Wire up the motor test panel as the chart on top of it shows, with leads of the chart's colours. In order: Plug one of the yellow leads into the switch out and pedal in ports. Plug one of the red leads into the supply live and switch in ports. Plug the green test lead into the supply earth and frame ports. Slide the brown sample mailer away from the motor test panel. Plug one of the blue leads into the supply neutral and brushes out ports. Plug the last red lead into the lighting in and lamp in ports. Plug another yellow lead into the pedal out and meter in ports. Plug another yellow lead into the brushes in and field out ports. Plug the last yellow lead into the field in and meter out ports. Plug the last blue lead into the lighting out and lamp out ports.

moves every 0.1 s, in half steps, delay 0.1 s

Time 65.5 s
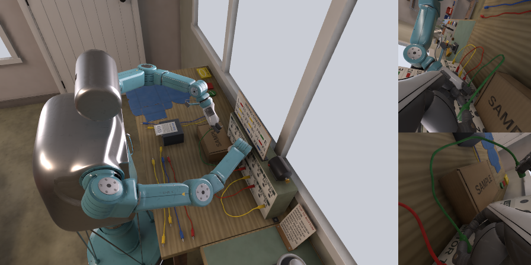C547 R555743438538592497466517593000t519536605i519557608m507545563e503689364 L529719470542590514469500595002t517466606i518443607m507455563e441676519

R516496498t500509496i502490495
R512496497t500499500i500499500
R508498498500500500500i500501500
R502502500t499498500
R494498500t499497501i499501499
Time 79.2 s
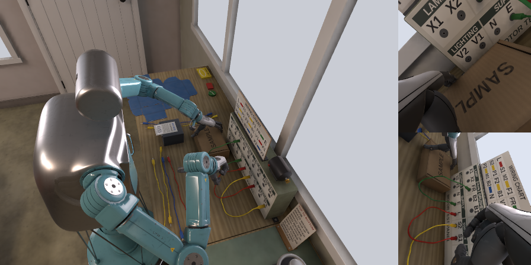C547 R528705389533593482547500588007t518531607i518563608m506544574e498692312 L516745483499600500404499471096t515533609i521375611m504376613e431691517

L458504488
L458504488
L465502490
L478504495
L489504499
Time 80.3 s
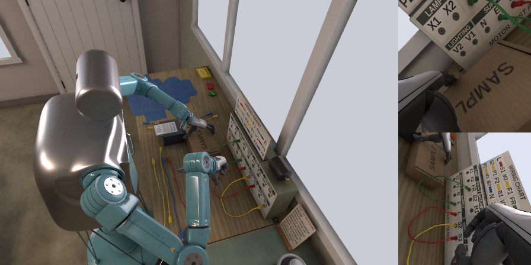C547 R528705389533593482547500588007t518531607i518563608m506544574e498692312 L507744481499600500404499471096t515533609i521375611m504376613e426690520

L494448500t500503497i500497497m500495496
L485434500i500496496m500495495
L468430498t500502498m500496496
L453432495
L454446497
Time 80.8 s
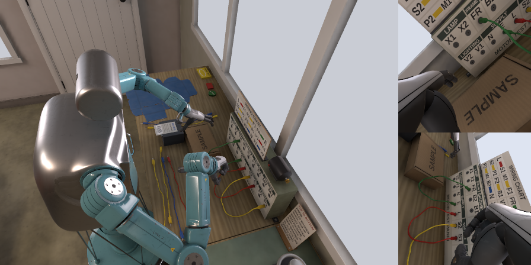C547 R528705389533593482547500588007t518531607i518563608m506544574e498692312 L501727480500600500404500471096t515536606i521371607m504370608e423684524

L465462499
L479480499
hold
hold
hold
Li499501501m500501501
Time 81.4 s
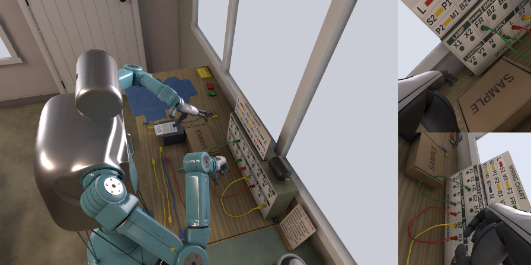C547 R528705389533593482547500588007t518531607i518563608m506544574e498692312 L496722480499600500404499471096t515536606i521371607m504370608e421681525

Lt501495505i498506506m499515506
Lt503488511i496513512m500558502
Lt501482514i495520514m501578478
Lt500482511i496518510m502562462
Lt501487506i498512505
Lt499493503i499505502
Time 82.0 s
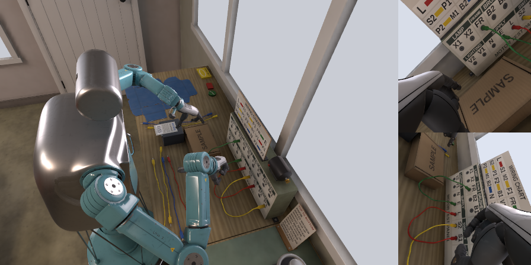C547 R528705389533593482547500588007t518531607i518563608m506544574e498692312 L496722480499600500404499471080t516517621i516392623m505453585e421681525

Lm501502494
hold
hold
Lm500500499
B500500505
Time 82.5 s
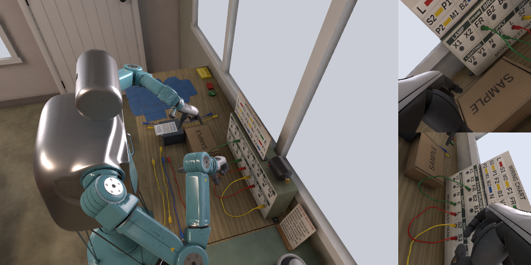C547 R528705389533593482547500588007t518531607i518563608m506544574e498692312 L496722480499600500404499471072t515512623i515394624m506456575e421681525

B500500513
B500501523
B499501532
B499501540
B499501548
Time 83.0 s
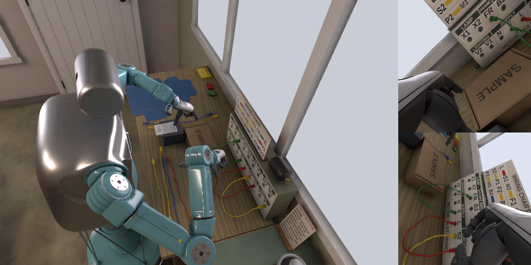C547 R528705401535593486538500593007t518531607i518563608m506544574e505692321 L486722489499600500408499462072t515512623i515394624m506456574e408681527

B500502556
B500502563
B499502568
B499502572
B499502576
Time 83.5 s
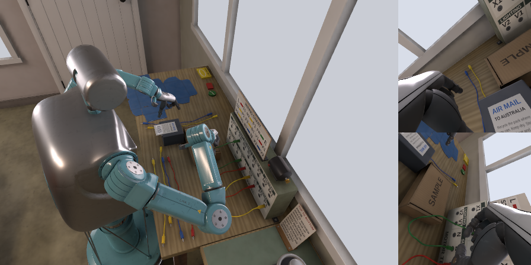C547 R521705432537593494515500599007t518531607i518563608m506544574e519692349 L460722507500600500419500441072t515512623i515394624m506456574e375681525

B499502579
B499502580
B499502580
B498502580
B498502578
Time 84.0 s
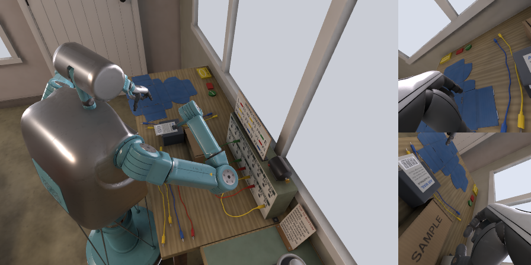C547 R503705466537593506484500599007t518531607i518563608m506544574e526692387 L423722519500600500441499419072t515512623i515394624m506456574e335681511

B499502575
B500502571
B500502565
B499502559
B499501553
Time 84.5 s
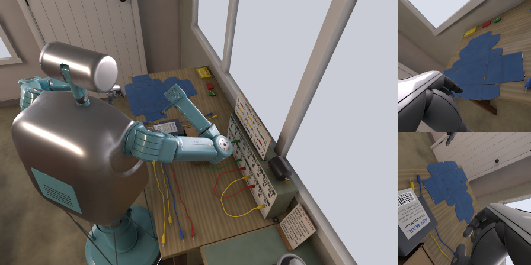C547 R480705491534593515459500591007t518531607i518563608m506544574e523692420 L388722521500600499464499407072t515512623i515394624m506456574e306681490

B499501545
B499501537
B500501528
B500501519
B500500509
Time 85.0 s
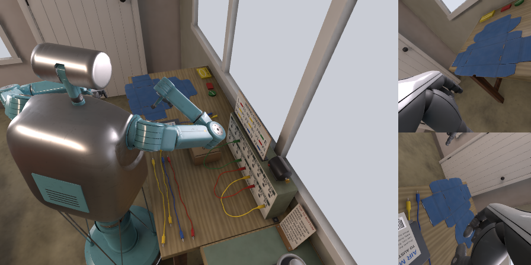C547 R466705500532593520447500585007t518531607i518563608m506544574e518692435 L371722518500600499477499403072t515512623i515394624m506456574e294681477

hold
hold
hold
hold
R517512512500502500500t499497500i499503500 L518506498501502504500t500492501i500503501
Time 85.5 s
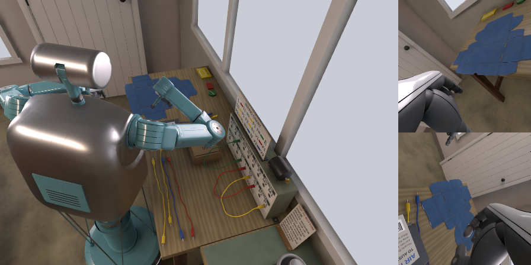C547 R466705500532593520447500585007t518531607i518563608m506544574e518692436 L371722518500600499477499403072t515512623i515394624m506456574e294681476

R539528525500504500500t499496500 L538514497504506507500t500487502i500508502
R559542537502506500500 L561522497505510511500t500486500i500511502
R569548544501508498500i500501500 L573528496507510513500t500488494i500513499
R576552547501508498500 L581530494508512515500t500489488i500511494
R578554548502508500500 L583530494508512516500t501489484i500510489
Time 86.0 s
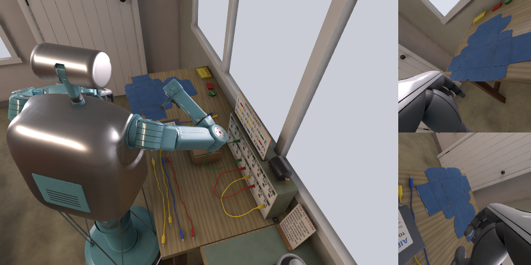C547 R481715510534592518452500588013t517527607i517566608m506544574e521693429 L386728517490599505469501405043t515492619i515412624m506456574e311690484

R576554547504510499500 L583530494508512516500t501490488i501511484e592524528
R576554549503510497500 L582530492508514515500t501488493i501510488e590518523
R574554549501508498500 L583530494508514515500t501490497i501509493e589516517
R574554549501508498500 L583532494508512515500t500495499i501509499e591514510
R576552549504508499500 L583532494508512515500t500499500i501505500e592510506
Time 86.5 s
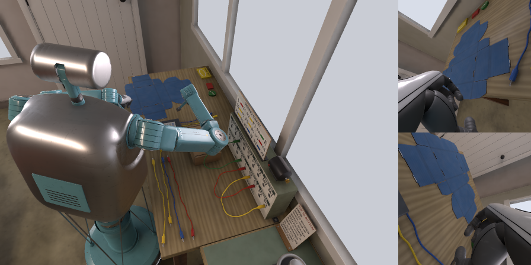C547 R503731525537591516460500592013t517527607i517566608m506544574e521694428 L410737516475596514457502410018t517476606i517430608m506456574e336696490

R574552547504508499500 L581532492508514515500t500501500i501505500
R574552547501508498500 L579530493508512515500
R569550546501508498500 L575526495507512513500t500497500i500502500
R557540539502506500500 L561522495506510509500t500497500
R540530529502506500500 L542516496504508507500t500497499i500503499m500500499
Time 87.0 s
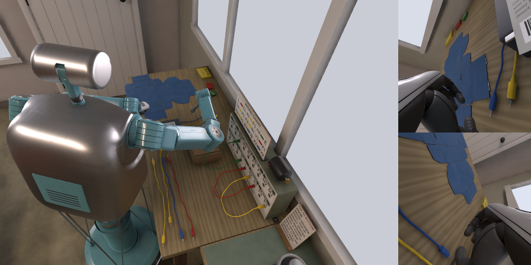C547 R520743535539591515466499594013t517527607i517566608m506544574e516695435 L427743515466591522449502414015t517475607i517433608m506456574e358697489

R521514517 L520508497t500499500i500501500m500501500
L506502500t500499499i500502499m500500499
Lt501499500i500499500m500500501
hold
R500502500 L500502500
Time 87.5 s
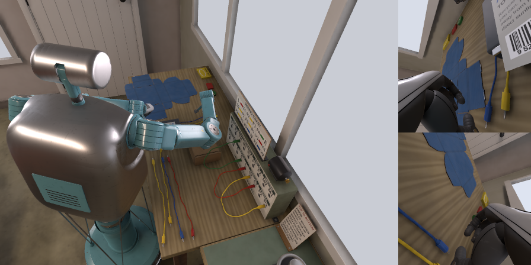C547 R523745537539591515468499595013t517527607i517566608m506544574e515695437 L430745515465591523447501415012t518473606i518434607m506457574e361697488

R500518500498502499500 L500518502499498496500
R500536500 L502536501498496492500
R500548502498502499500 L500550502496496493500e498514490
R502554500498502499500 L500554500
R500546500498502499500 L500546500
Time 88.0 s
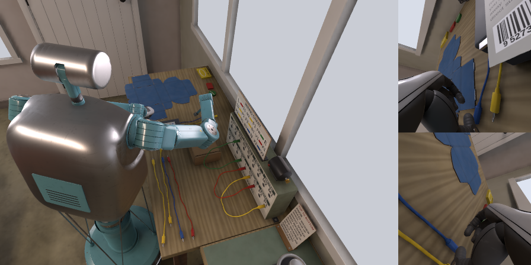C547 R523755537541591512469501595013t517527607i517566608m506544574e511698438 L430755515468592521449502414012t518472606i518434607m506457575e360700486

R500532500 L500532500500500498500
R500514500 L500516500
hold
hold
R500504500 Li500499502
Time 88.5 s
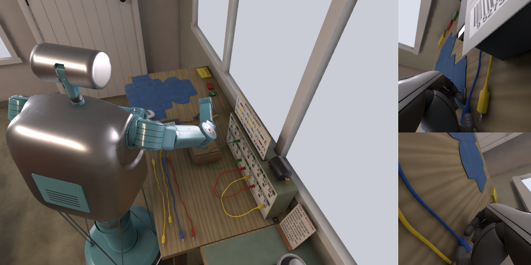C547 R523758537541590512470501595013t517527607i517566608m506544574e510699439 L431758515469593521449503414012t518472606i518434606m506457575e360702485

Rt501503500i500497500 Lt500498500i500501502
R500508500500502500500t501505500i501495500 L500510500499496502500t500495500i500503501
R500510500500504500500 L500512500499494502500i500504501
R502510500498504500500i500496501 Li500504501
R501510498t500502500i500496501 L497512497t500498500
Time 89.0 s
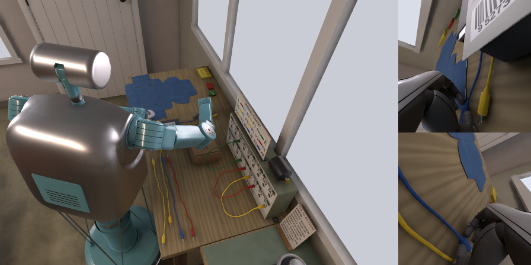C547 R523758538541591512472501596006t517531606i518562607m506544574e509699440 L431758516469593521452503413006t518468606i518437607m506457575e361702484

R501510498t500502500i500496501 Lt500498500i501504501
Rt500503500i500495501 Lt500498500i500504501
Rt501503500 Lt500498500
Rt501502499i501497499 Lt500497500
Rt502509495i502491495m500500497 Lt500499500i501504501
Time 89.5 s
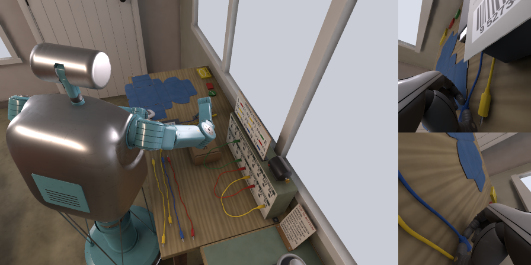C547 R523758538541591512472501596002t518534606i518559607m506544574e509699440 L431757516469593521452504413003t518465607i518438607m506457575e361702484

Rt502515492i503486492 Lt500500499i500502500m500500499
Rt502515492i503485492m500500497 Lt501494496i502508497m500500497
Rm500500497 Lt502488492i503513493
Rm500500497 Lt502487492i503514493m500500497
Rm500500497 Li502513494m500500497
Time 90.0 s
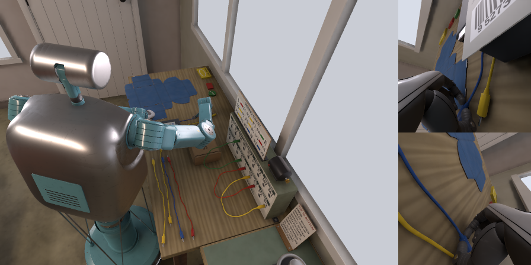C547 R523758538541591512472501596000t519536606i518558607m506544569e509699440 L431758516469593521452503412000t518464605i521440606m506457572e361702484

Rm500500497 Lt501487493m500500497
Lm500500497
Ri503484491m500500497 Lt502487492m500500497
hold
Lm500500497
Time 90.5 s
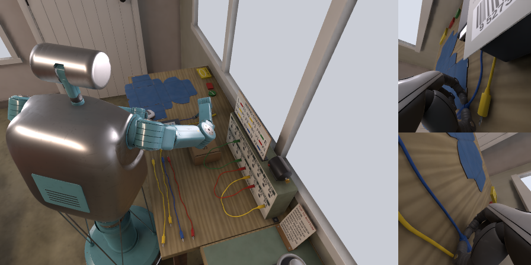C547 R523758538541591512472500596000t519536606i519558607m506544565e509699440 L431758516469593521452504412000t518463605i523441606m506456567e361702484

Rt501515491m500501498
hold
Lt503487492m500499498
hold
hold
R501488496 L499488496
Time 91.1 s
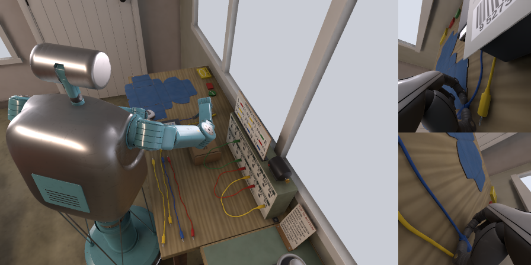C547 R523758538541591512472500596001t519536606i519558607m506545563e509699440 L431758516469593521452504412000t518464605i523441606m506455563e361702484

R501460496t500513493i502486492 L499460496499500502500t503488493i498511495
R498428500501498498500t500512494i501487493 L497430503502502500500t503490494i497510495m500499499
R487416499501496498500t500507496i501491495m500500499 L491416504502508500500t503494497i497506497e481466530
R465422499498486499500t500504498i499494497 L479422514500518500500t502497498i499503498e461460535
R440434499493478498500 L469432524500528502500i500503499
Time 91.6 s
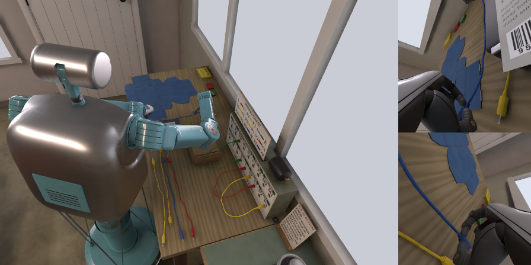C547 R520742537541590513467502595001t518535606i520558608m506545562e514695437 L429741517471593523446504416002t520464606i518440607m506455562e356696490

R421450497490470494500 L464450528500534502500t500495497i501504498
R409466498490466494500t500505498 L461462526500536500500t499497498i500502499
R407472499488466495500m500500501 L462470528498538500500t500496498i501503498
R406474497488466495500 L460474529499538502500i500503499
R404472497488466495500 L460474529500536502500i500504498
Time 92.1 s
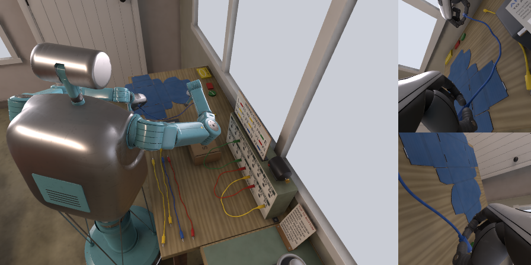C547 R499732536542589517444511582002t518535606i519558608m506545562e513692442 L420731523478592531424503435002t520464605i518440607m506454562e337687495

R406474497488466495500t499505498 L461474526500536502500t500494498i501505498
R407472499490466494500e479482538 L462474528499536502500t500496498i501504498
R407474499490466494500 L462474528498536500500t500497499i500503499e438456499
R406474497488466495500 L460474529500536500500t500496498i501504498
R406472497488464495500 L460474529500536502500t500495497i501505497
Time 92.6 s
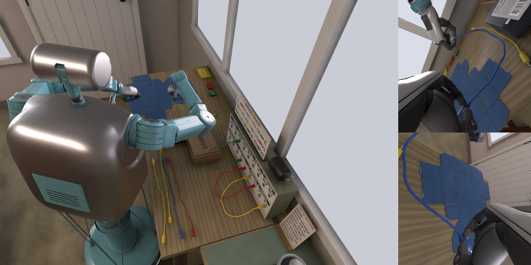C547 R472724535541588522421523557001t517535606i519558608m506545563e506688452 L409724532489592537406502467002t520464606i518440607m506454562e320677495

R406474497488466495500 L460474529499538502500t500496498i501504498
R409474498488466495500 L462474528499538502500t500495497i501505497
R407472499488466495500 L460474529500536500500t500493496i501506497
R411472498490468494500 L462474528500534500500t500492496i501507496
R427478498493474496500 L469478524500528502500t500491495i501508496
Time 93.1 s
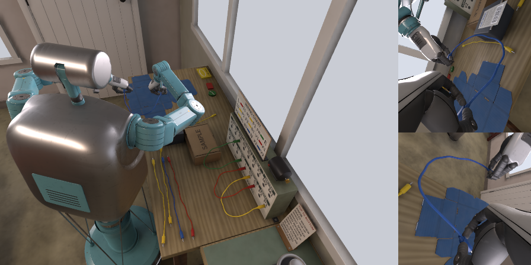C547 R450717535539589525410531530001t517535606i519558608m506545563e492682463 L400717538500592539400501497002t520464606i518440607m506454562e310668492

R448486499493480498500 L480484518500522502500
R473492499 L490492509500512500500t500492496
R491498498500496500500 Lt500495498i501505498
R500500500 Lt500496499i501504499
R502500501500500500500
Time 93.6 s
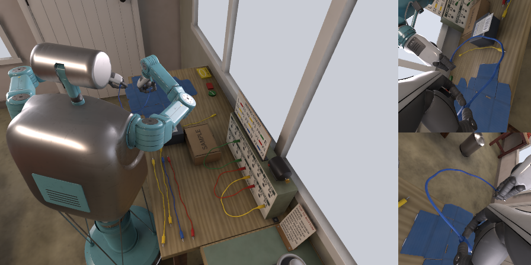C547 R440714534537589527407534518001t517535606i519558608m506545563e487680466 L396714541505592539400501510002t519464606i518440607m506454562e308667492

R500500500
hold
hold
hold
B500500496
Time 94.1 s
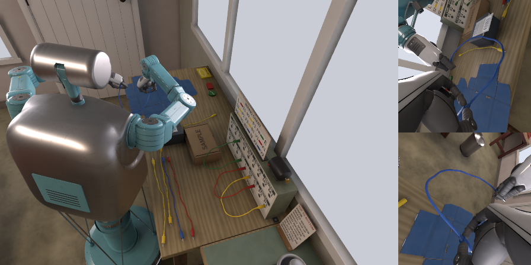C547 R440714534537589527408534518001t517535606i519558608m506545563e487680466 L396714541504592539400501510002t519464606i519440608m506454562e308667492

B501500488
B501501478
B502502469
B503502460
B503502452
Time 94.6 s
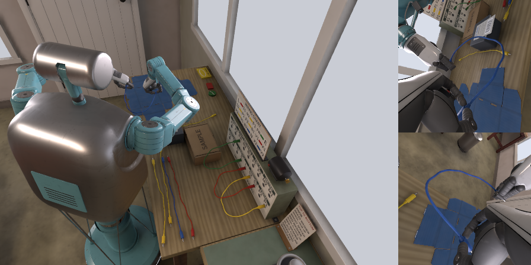C547 R455714530540589523410534528001t517535606i519558608m506545563e493680459 L412714542509592538402501521002t519464606i519440608m506454562e318667501

B503503445
B504503438
B504503432
B504503428
Lt499496498i500505498 B505503424
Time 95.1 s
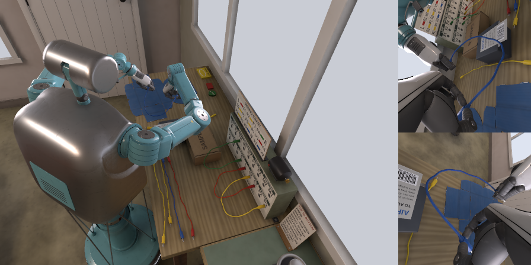C547 R483715517544589513418534547001t517535606i519558608m506545563e505680437 L443715538517592535409501542002t519464606i519440608m506454562e345667520

B505504421
B505504420
B505504420
B505503421
B505503422
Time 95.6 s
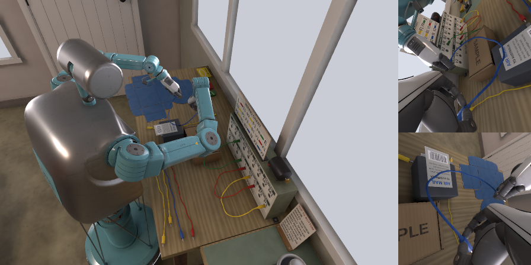C547 R517715486546589498438534571001t517535606i519558608m506545563e511680407 L487715519527592528428501569002t518464606i518441608m506454562e384667534

B505503425
B504503429
B504503435
B504503441
B503503447
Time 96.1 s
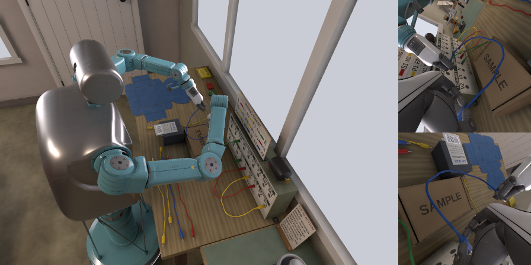C547 R534714459544589487457534584001t517535606i519558608m506545563e510680380 L513714498533592521446501584002t518464606i518441608m506454562e420667536

B503502455
B502502463
B502501472
B501501481
B500500491
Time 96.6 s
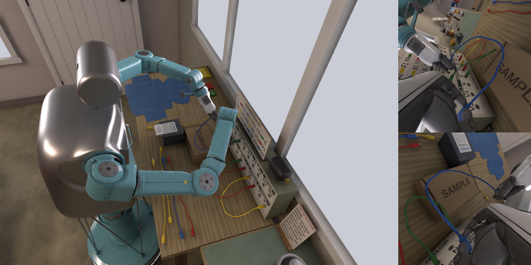C547 R541715442542589482468534589001t517535606i519558608m506545563e506680367 L525714484535592516457500590002t518464606i518441608m506454562e437667534

hold
hold
hold
hold
hold
hold
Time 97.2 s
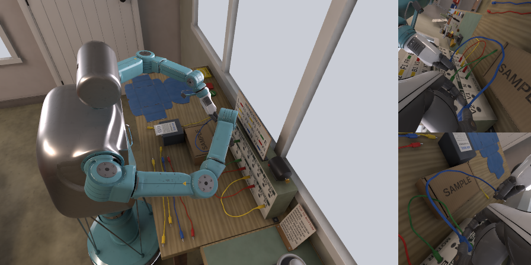C547 R541715442542589481468534589001t517535606i519558608m506545563e506680367 L525714483536592516458501591002t518464606i518441608m506454562e438667534

R501522498 L501510498
R503546495 L501520496500502500500
R503576495 L501524496
R502594501 L501520496
R507594513t501505498 L501512498
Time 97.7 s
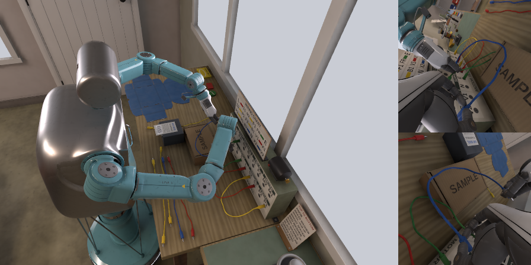C547 R541729441542589481468534589001t517535606i519558608m506545563e504686366 L525719482536592516459501591002t518464606i518441608m506454562e438669533

R513580526
R514560531
R512540532
R509520520t501505498
hold
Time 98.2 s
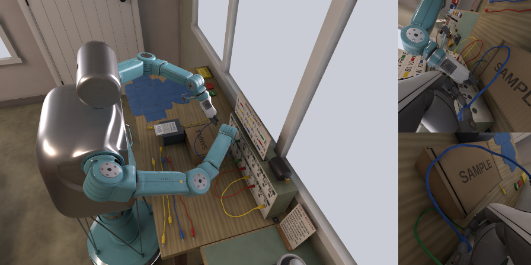C547 R544743448542589481468534589002t517535606i519558608m506545563e500689375 L525719482536592516458501591002t518464606i518441608m506454562e438670533

hold
hold
R500500502500504498500
R505498503500510498500
R507498504500512498500 Li501505497
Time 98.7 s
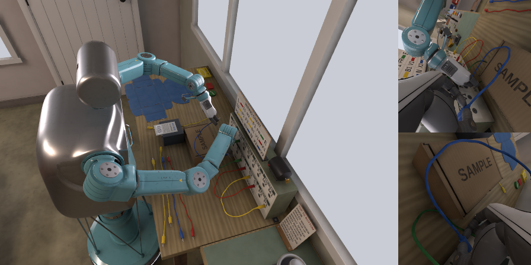C547 R545743448542588479472534590002t517535606i519558608m506545563e500689376 L525719482536592516459501591002t518464606i518441608m506454562e438670533

R509496504501510496500
R509498504501506498500
R509500502
R509500502500500498500
R509500502
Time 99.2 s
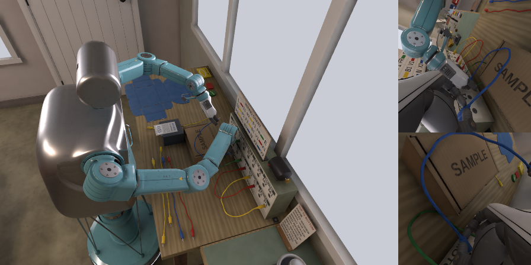C547 R547742449543587478477534591002t517535606i519558608m506545563e500688377 L525719482536592516459501591002t518464606i518441608m506454562e438670533

R507500502500498494500
R507500504501496489500
R509500502503496487500
R509500502503496489500t500506498
R506500500504496491500t501507497i501492496
